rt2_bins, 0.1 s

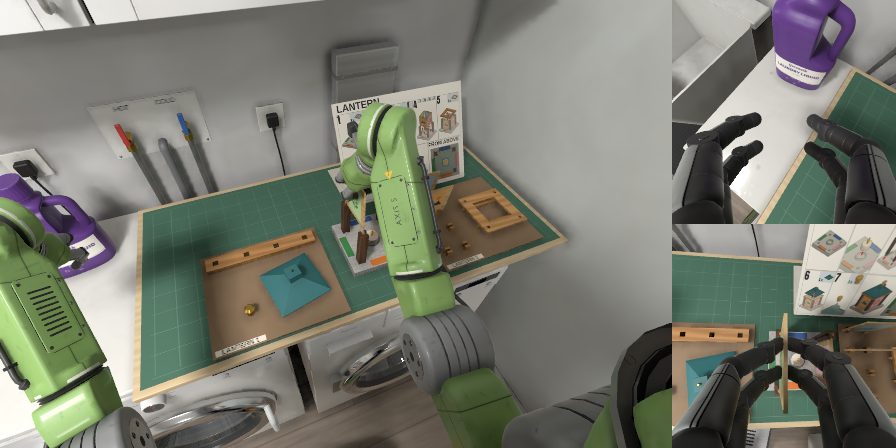R 627 -150 229, 51 3 -86, 22 -97 9, 0, tips 19 -5 147, 18 8 147, -18 6 146, -18 -8 145. L 530 458 200, 41 40 -82, 70 -71 0, 50, tips 18 33 146, 18 -33 146, -18 -33 147, -18 33 146. Base. Camera 110 -13 711, 65 -12 -75, -17 -98 0

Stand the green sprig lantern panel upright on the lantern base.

0 129 128 127 128 128 128 255 128 128 128 128 128 128 128 128 128 128 128 128 128 128 128 128 128 128 155 128 128 128 128 128 128 128 128 128 128 128 128 128 128 128
